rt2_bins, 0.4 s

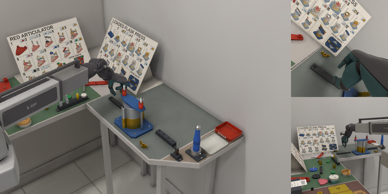R 741 240 925, 0 0 -100, 100 7 0, 11, tips 15 26 122, 15 70 122, 7 36 86, -9 31 78, -18 32 70. Base. Camera -47 -1183 2029, 46 68 -57, 83 -56 -1

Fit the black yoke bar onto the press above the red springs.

0 128 131 93 128 128 128 223 128 128 128 128 128 128 128 128 128 128 128 128 128 128 128 128 128 128
